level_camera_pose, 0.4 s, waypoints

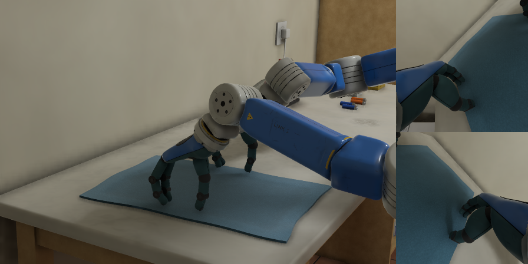R 86 421 1281, -1 100 1, -89 -1 45, 52, tips 15 14 124, 21 80 125, 4 80 125. L -20 420 1062, -1 100 0, 89 1 -45, 52, tips 15 -13 124, 21 -80 125, 4 -80 125. Base. Camera 446, 1 26 96, 100 -2 0
R522605570499600501411499545052t500500500i500500500m500500500 L495605516499600500589501455052t500500500i500500500m500500500 B500500500

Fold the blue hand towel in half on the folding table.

R522609570499600501411499545052 L495609516499600500589501455052
